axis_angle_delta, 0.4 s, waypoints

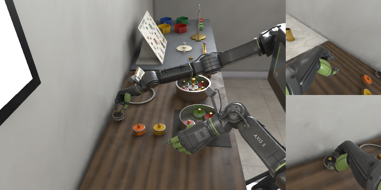R 768 -91 57, 38 47 -80, 78 -62 0, 13, tips 15 27 124, 15 67 125, 6 44 74, -10 40 66, -22 40 60. L 492 241 186, 61 -46 -64, -61 -79 -1, 13, tips 15 -27 124, 15 -66 125, 7 -44 74, -10 -40 66, -21 -39 60. Base. Camera 466 875 778, 15 -83 -54, -99 -13 -7

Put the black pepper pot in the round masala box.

right position: 0.4 0.5 -0.6; rotation: -0.10 -0.50 -0.86 0.2; thumb: 0.0 0.1 0.0; index: 0.0 0.0 0.0; middle: 0.0 0.0 0.0; ring: 0.0 0.0 0.0; little: 0.0 0.0 0.0
left position: 0.0 -0.1 0.0; rotation: 0.96 -0.23 -0.18 0.1; gripper: 1.3; thumb: 0.0 0.0 0.0; index: 0.0 0.0 0.0; middle: 0.0 0.0 0.0; little: 0.0 0.0 0.0
base: 0.0 0.0 0.0
